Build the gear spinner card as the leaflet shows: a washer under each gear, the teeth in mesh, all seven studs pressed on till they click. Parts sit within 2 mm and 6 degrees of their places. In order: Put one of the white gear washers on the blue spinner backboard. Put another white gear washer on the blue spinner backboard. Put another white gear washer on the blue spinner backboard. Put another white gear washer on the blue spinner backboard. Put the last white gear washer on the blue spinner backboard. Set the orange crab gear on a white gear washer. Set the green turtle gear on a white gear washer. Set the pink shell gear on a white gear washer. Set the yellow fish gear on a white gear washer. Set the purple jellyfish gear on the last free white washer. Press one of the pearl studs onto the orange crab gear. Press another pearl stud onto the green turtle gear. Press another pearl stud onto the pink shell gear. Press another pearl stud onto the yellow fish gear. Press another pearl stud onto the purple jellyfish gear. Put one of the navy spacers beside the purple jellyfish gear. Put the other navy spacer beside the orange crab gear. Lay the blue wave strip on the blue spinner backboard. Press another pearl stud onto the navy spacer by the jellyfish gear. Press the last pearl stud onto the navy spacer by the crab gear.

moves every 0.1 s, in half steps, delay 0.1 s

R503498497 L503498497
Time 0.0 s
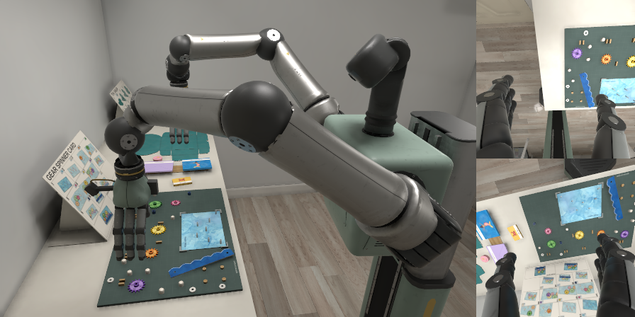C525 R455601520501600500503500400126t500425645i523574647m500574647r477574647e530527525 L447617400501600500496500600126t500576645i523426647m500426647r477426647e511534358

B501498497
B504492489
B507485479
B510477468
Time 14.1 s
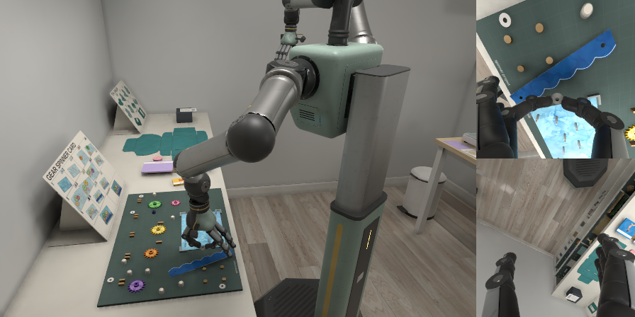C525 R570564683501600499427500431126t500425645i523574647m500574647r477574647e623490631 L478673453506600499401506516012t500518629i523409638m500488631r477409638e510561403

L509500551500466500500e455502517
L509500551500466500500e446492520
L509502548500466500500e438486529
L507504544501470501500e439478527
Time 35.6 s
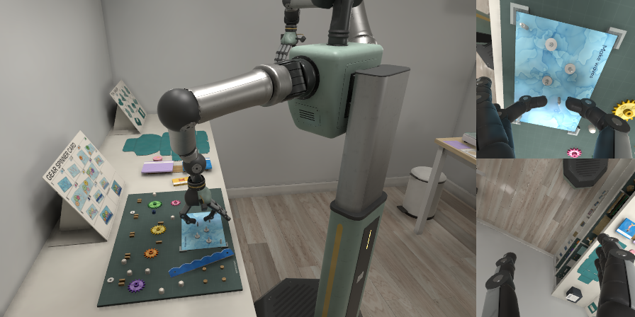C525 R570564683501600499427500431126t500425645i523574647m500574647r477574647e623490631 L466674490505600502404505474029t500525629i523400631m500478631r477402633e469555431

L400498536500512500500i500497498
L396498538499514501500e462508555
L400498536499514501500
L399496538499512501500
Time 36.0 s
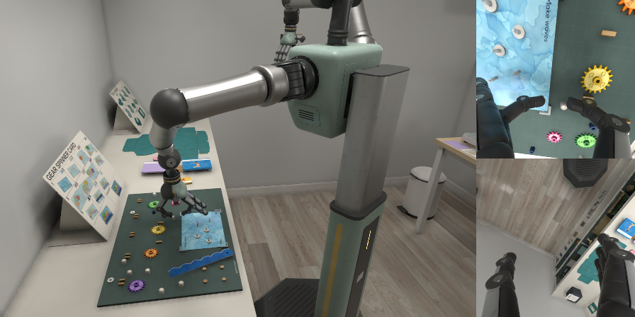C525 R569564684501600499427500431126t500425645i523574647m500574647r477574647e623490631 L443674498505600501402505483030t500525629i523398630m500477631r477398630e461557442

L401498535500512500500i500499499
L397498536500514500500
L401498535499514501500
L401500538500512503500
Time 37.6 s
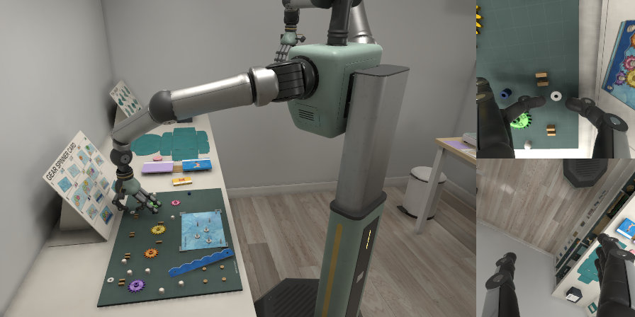C525 R570564684501600499427500431126t500425645i523574647m500574647r477574647e623490631 L402681513505600500400505502023t500521629i523399630m500481631r477398629e452568480

L501508499t500497500m500505500
Lt500497500m500505500
Lt500497500m500505500
Lt500496500m500505500
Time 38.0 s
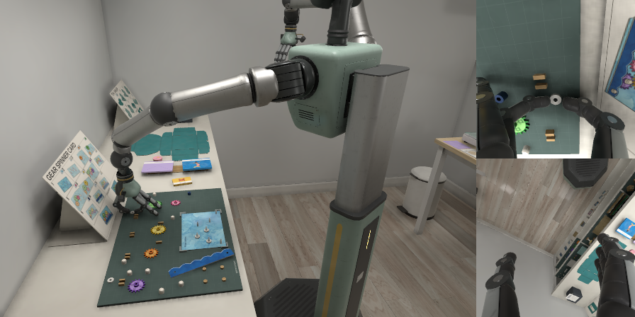C525 R570564683501600499427500431126t500425645i523574647m500574647r477574647e623490631 L402683513505600500400505502015t500518629i523399630m500486631r477398629e452569480

Lt500496500m500505500
Lt500500499m500501499
Lt500499498i500501500m500504498r500501501
Li500502502r500503503
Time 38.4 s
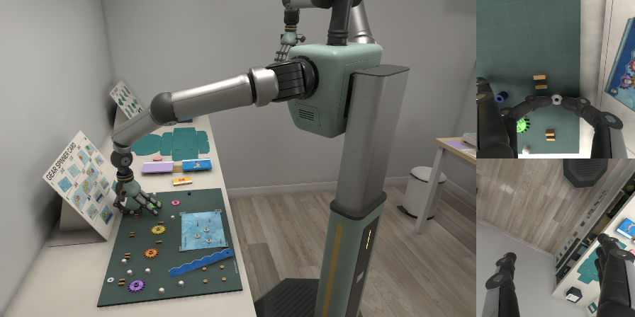C525 R570564684501600499427500431126t500425645i523574647m500574647r477574647e623490631 L402683513505600500400505502012t500517629i523399631m500488631r477398630e452569480

L503496500t500498499i500503502m500504498r500504504
L504484499i500502501r500504504
L508470497
L531458491i500505504r500502502
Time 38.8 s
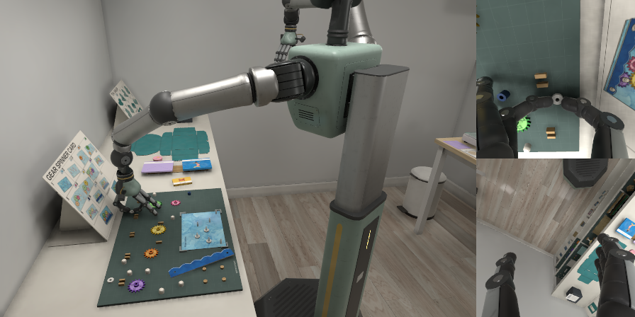C525 R569564684501600499427500431126t500425645i523574647m500574647r477574647e623490631 L403680513505600500400505502011t500517629i523404634m500489630r477403634e452566478

L558454484e501458434
L583468472
L602486468
L609496467i500500499
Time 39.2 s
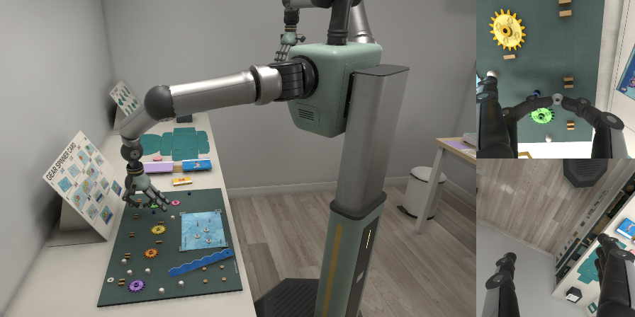C525 R570564683501600499427500431126t500425645i523574647m500574647r477574647e623489631 L416674509504600500400504502011t500517629i523408637m500489630r477405635e453560465

L609498467
L607498468i500501500
L609498467
L606498467
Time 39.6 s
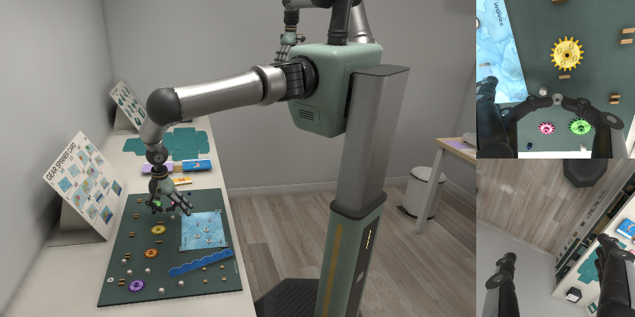C525 R570564683501600499427500431126t500425645i523574647m500574647r477574647e623490631 L442673501504600500400504502011t500517629i523409637m500489630r477405636e460557445

L606498467
L597500469
L586502472
L563506481
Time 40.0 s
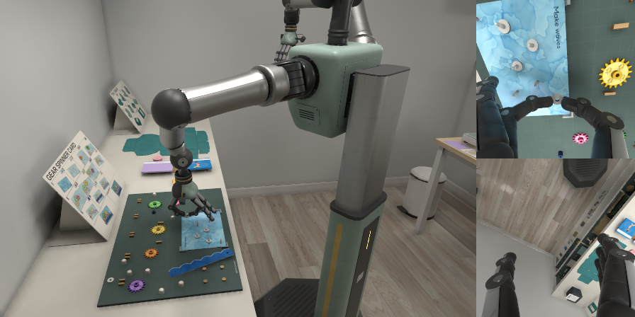C525 R570564683501600499427500431126t500425645i523574647m500574647r477574647e623490631 L463674494504600500400504502011t500517629i523409638m500489630r477405636e465556436

L542508488
L521506493
L507504496
hold
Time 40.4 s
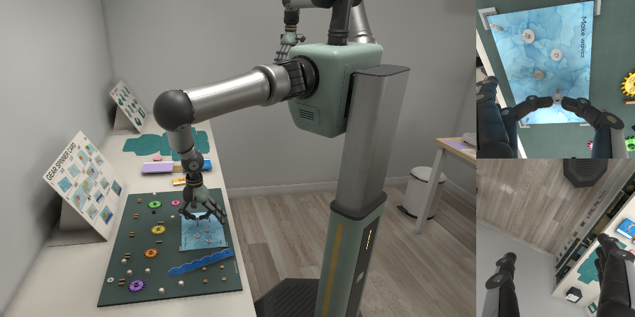C525 R570564684501600499427500431126t500425645i523574647m500574647r477574647e623490631 L469675492505600500400505502011t500517629i523409638m500489630r477405636e466556435

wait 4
L500498500
hold
L500500500
hold
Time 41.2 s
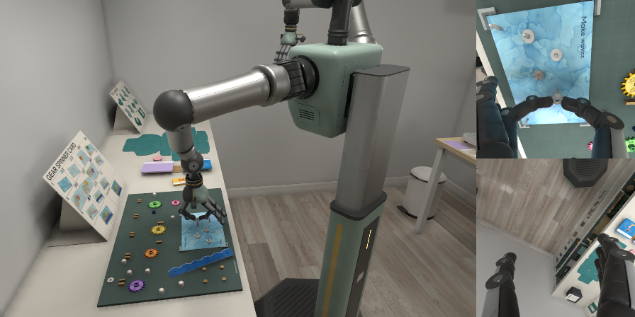C525 R570564684501600499427500431126t500425645i523574647m500574647r477574647e623490631 L468676492505600500400505502011t500517629i523409638m500489630r477405636e466556435

hold
hold
L503502500
L504504499
L504508499
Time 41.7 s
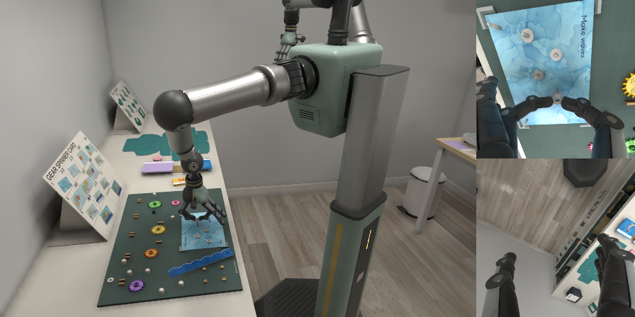C525 R570564683501600499427500431126t500425645i523574647m500574647r477574647e623490631 L468676492505600500400505502011t500517629i523409638m500489630r477405636e466556435

L503510500
L501510499
L501510499
L503510500
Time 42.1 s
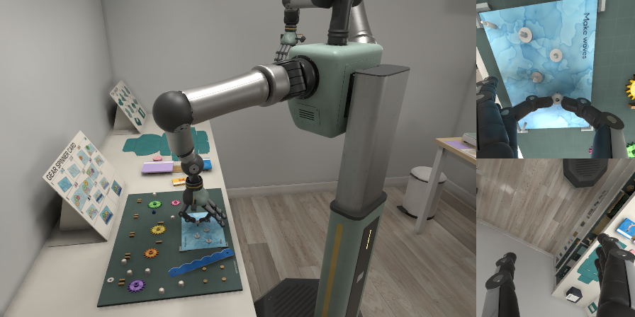C525 R570564684501600499427500431126t500425645i523574647m500574647r477574647e623490631 L468678492505600500400505502011t500517629i523409638m500489630r477405636e465557436

L503510500
L501510499
L501510499
L503506500
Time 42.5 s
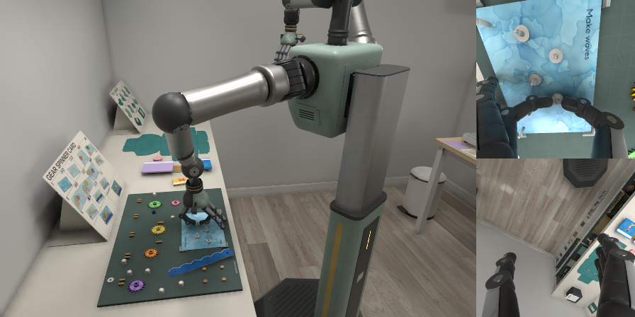C525 R570564684501600499427500431126t500425645i523574647m500574647r477574647e623490631 L468681492505600500400505502011t500517629i523409638m500489630r477405636e465558437

L503502500
hold
hold
L501500499
Lt500499500m500501500r500499500
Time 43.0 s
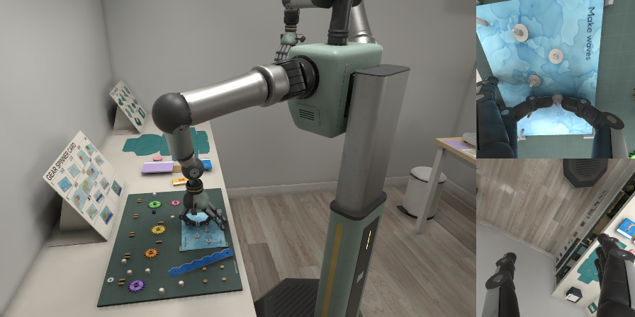C525 R570564684501600499427500431126t500425645i523574647m500574647r477574647e623490631 L468682492505600500400505502011t500517629i523409638m500489630r477405636e465559438

Lt500501500m500499500
hold
L501486499t500502500m500499500r500501501
L499472496500504500500t500502500m500498500r500502502
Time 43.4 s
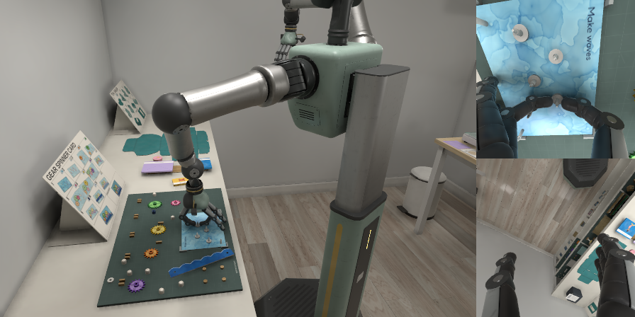C525 R570564684501600499427500431126t500425645i523574647m500574647r477574647e623490631 L468682492505600500400505502012t500518629i523409638m500488631r477405635e465558437

L484462479500512500500t500504500i500496497m500494500r500497498
L467460459500520500500t500506500i500492495m500491500r500495496
L451474441500526500500t500507500i500492495m500491500
L439488426500530500500t500504500i500494495r500495496
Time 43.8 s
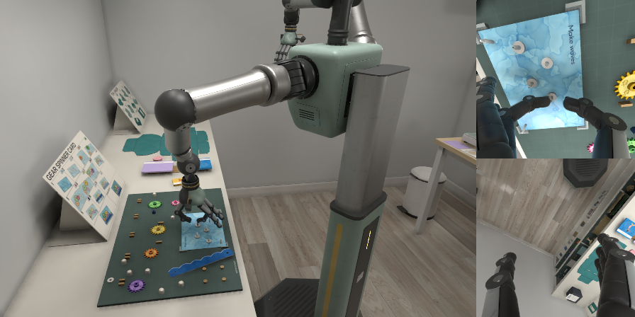C525 R570564684501600499427500431126t500425645i523574647m500574647r477574647e623490631 L463674486505600499401505513023t500522629i523403634m500482631r477402633e470553430

L433496420500532500500i500497497
L431498419500532500500i500497497r500497497e524492476
L433498420499532501500e520496483
L433498420499532501500i500496496r500497497e513498490
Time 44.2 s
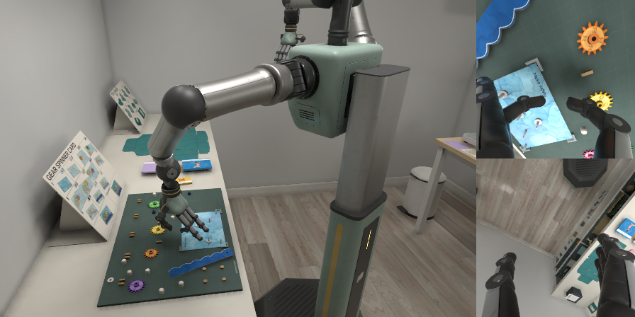C525 R570564683501600499427500431126t500425645i523574647m500574647r477574647e623490631 L448674469505600499407505536030t500525629i523401633m500477631r477400631e475551424

L434498421500532500500i500496496e506500497
L434498419500532500500
L433498420499532501500i500496496
L433498420499532501500t500499500
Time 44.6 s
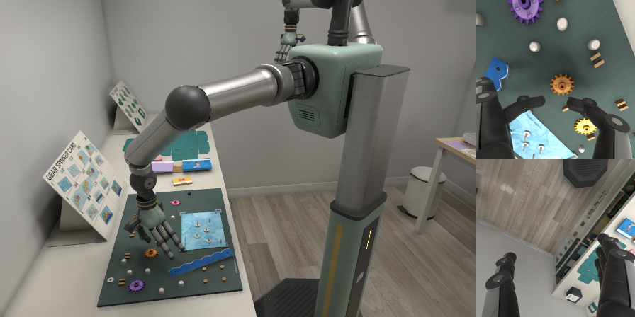C525 R570564683501600499427500431126t500425645i523574647m500574647r477574647e623490631 L435673454505600498417505555030t500525629i523401633m500477631r477400632e476551423

L434498421499532501500
L436500423499532501500
L441506431499528501500i500496496
L451512441500524500500
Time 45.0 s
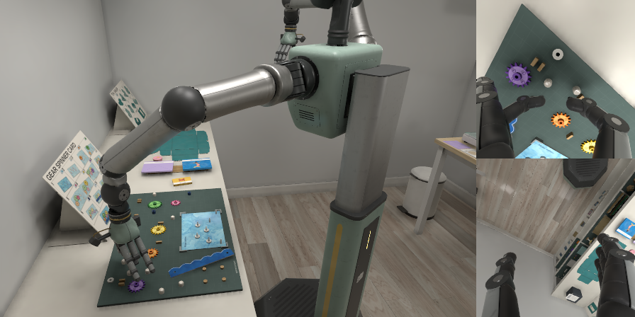C525 R569564683501600499427500431126t500425645i523574647m500574647r477574647e623490631 L418674434503600496434505575030t500525629i523402633m500477631r477400631e471553428

L467516459500518500500
L483516478499512501500
L494510489i500496496
L500502497499502501500
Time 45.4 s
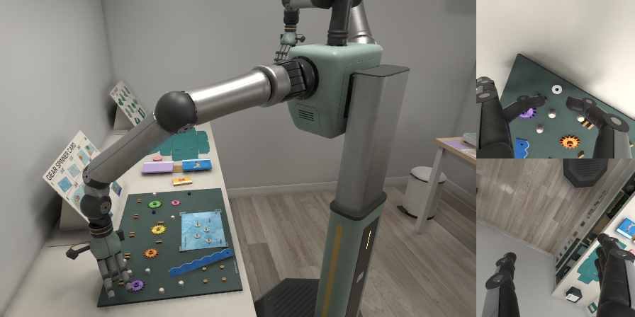C525 R569564683501600499427500431126t500425645i523574647m500574647r477574647e623490631 L412678427503600496444505582030t500525629i523402633m500477631r477400631e468557432

Li500494494
hold
hold
Li500496496
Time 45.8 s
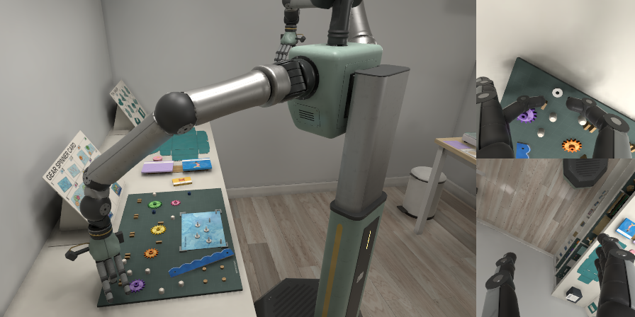C525 R570564683501600499427500431126t500425645i523574647m500574647r477574647e623490631 L412678427503600495444505583030t500525629i523401632m500477631r477400631e468557433

L501504501t500496500m500504500r500497498
L501514501t500495500m500505500
L500518500m500505500
L500518500t500496500m500505500
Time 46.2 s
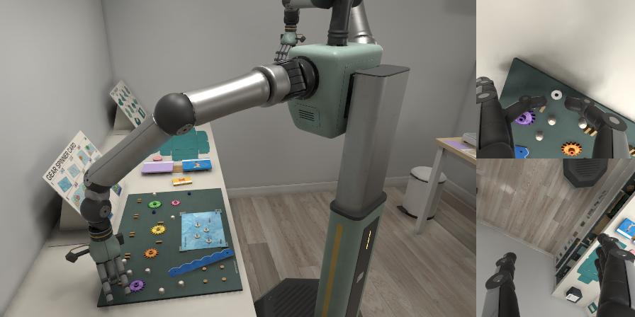C525 R570564683501600499427500431126t500425645i523574647m500574647r477574647e623490631 L411681427503600495444505583022t500521629i523401633m500482631r477398630e467558434

L503514500i500496496m500505500
Lt500497500m500505500
Lt500497500m500505500
Lt500496500m500505500
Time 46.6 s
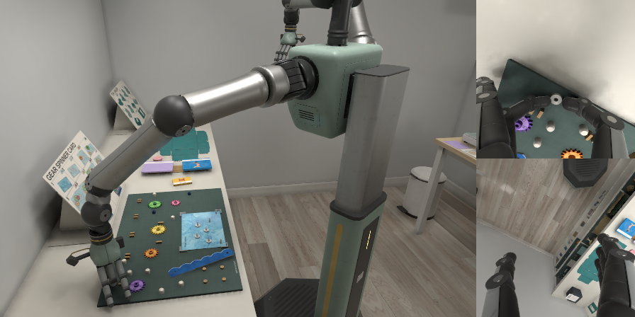C525 R570564683501600499427500431126t500425645i523574647m500574647r477574647e623490631 L411683427503600496444505583013t500518629i523402633m500487631r477397629e466559435

Lt500496500m500502500
Lt500499498i500496497m500503498r500501501
Li500499499r500505505
Li500501500r500506505
Li500503502r500506505
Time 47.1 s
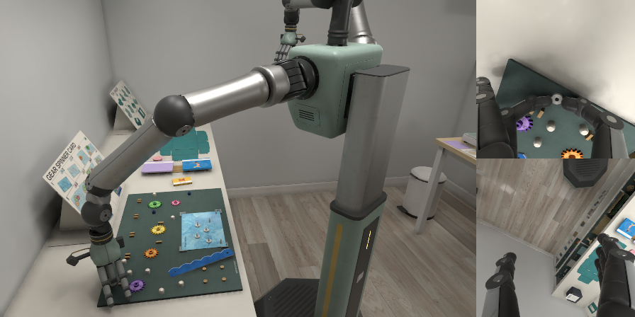C525 R569564683501600499427500431126t500425645i523574647m500574647r477574647e623490631 L411683427503600495444505583012t500518629i523401632m500488631r477400631e466559435

L501490501i500506504r500504503
L501478501500498500500i500505504r500504503
L511464511501494501500
L527456527501486501500t500498500i500503502m500503499r500503502
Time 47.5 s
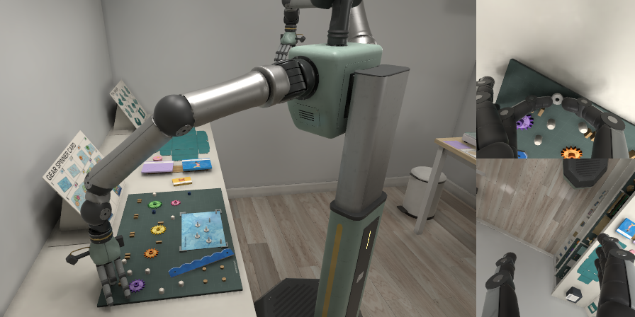C525 R569564683501600499427500431126t500425645i523574647m500574647r477574647e623490631 L411680427503600496443505582012t500518628i523406636m500488630r477405636e468557432

L546460545500480500500
L564476563500478500500i500502501r500503502
L573488574500476500500
L574496576501474499500
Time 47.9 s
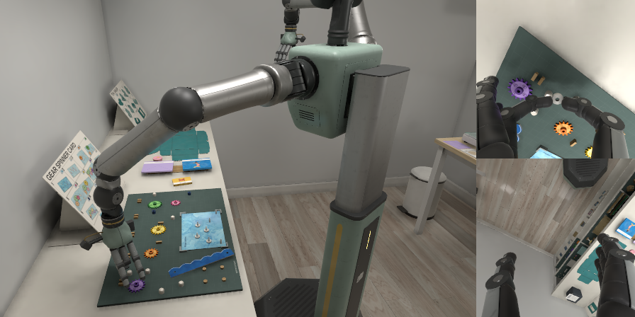C525 R570564683501600499427500431126t500425645i523574647m500574647r477574647e623490631 L422674438503600496431505573012t500518629i523409638m500488631r477408638e474551425

Re494500500 L571498576501474499500e514500486
L573498577500474500500
L573498577501474501500
L576500574501474499500
